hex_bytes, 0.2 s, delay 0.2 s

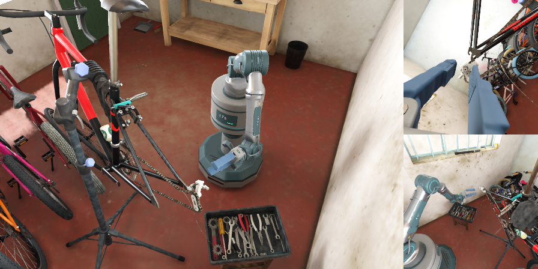R 36 879 598, -76 -17 -62, -30 95 11, 30. Camera 1845, 0 74 67, 100 1 0

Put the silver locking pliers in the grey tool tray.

A5478780764A933893A96
